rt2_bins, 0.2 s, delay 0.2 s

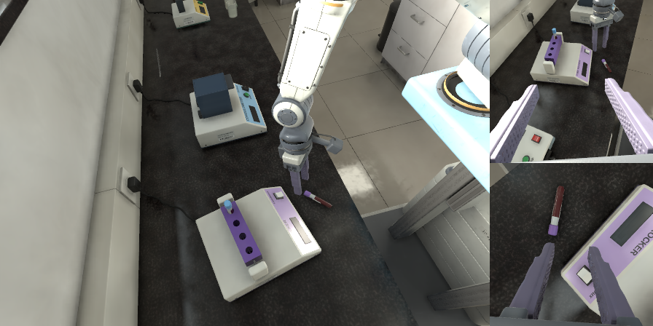R 610 -195 904, -8 18 -98, 66 75 8, 40. L 559 207 1199, 35 -75 -55, -91 -42 0, 80. Camera 756 95 1485, -3 -56 -83, -97 22 -12

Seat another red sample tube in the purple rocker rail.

0 123 126 114 138 145 123 126 128 128 128 128 128 128 0
